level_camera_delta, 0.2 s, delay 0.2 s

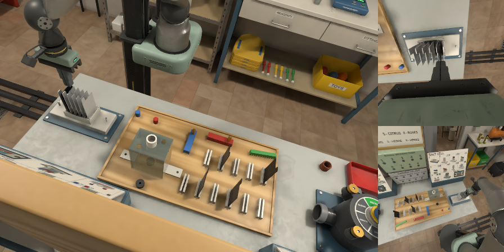R -314 602 571, 2 100 -1, -95 2 31, 1. Base. Camera 757, 10 81 58, 99 -13 0

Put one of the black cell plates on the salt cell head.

R500510500500500500499 B500500500
